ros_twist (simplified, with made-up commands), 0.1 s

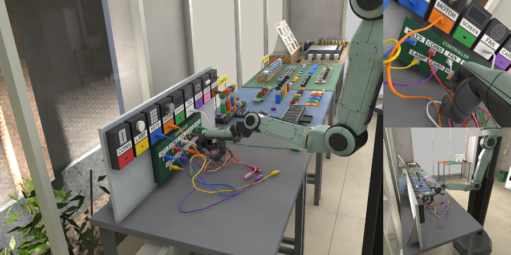R 405 -490 898, 33 -21 -92, 55 -75 37, 10, tips 23 36 129, 24 77 130, 8 52 90, -13 48 80. Base. Camera 825 767 1550, -26 -89 -36, -95 31 -8

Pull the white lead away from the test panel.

twist: {linear: {x: 0.000, y: -0.007, z: -0.003}, angular: {x: 0.00, y: 0.00, z: 0.00}}
gripper: {position: 0.010}
thumb: {thumb_x: 0.000, thumb_y: 0.000, thumb_z: 0.000}
index: {index_x: 0.000, index_y: 0.000, index_z: 0.000}
middle: {middle_x: 0.000, middle_y: 0.000, middle_z: 0.000}
ring: {ring_x: 0.000, ring_y: 0.000, ring_z: 0.000}
cmd_vel: {linear: {x: 0.000, y: 0.000}, angular: {z: 0.00}}
